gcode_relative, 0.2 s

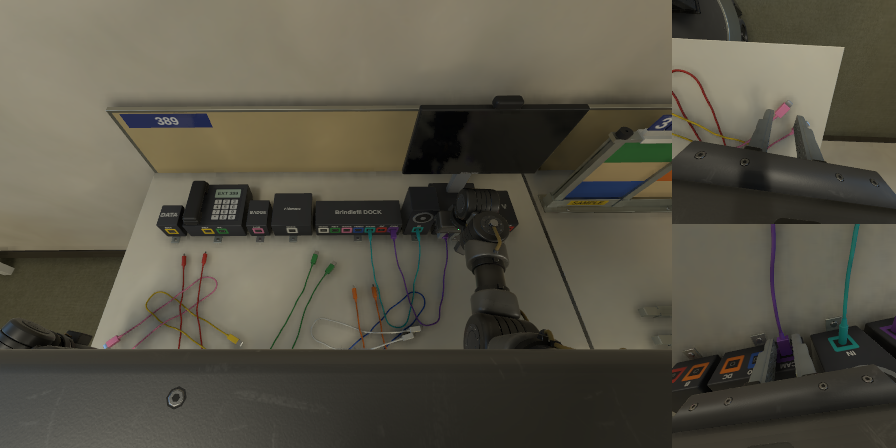R 537 -318 44, 16 0 -99, -1 100 0, 23. L 194 530 77, 0 0 -100, 17 98 0, 30. Base. Head 0 60. Camera 116 0 829, 50 0 -87, 0 -100 0

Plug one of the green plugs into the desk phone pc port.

T1 G91 G1 X0.2 Y-0.5 Z0.6
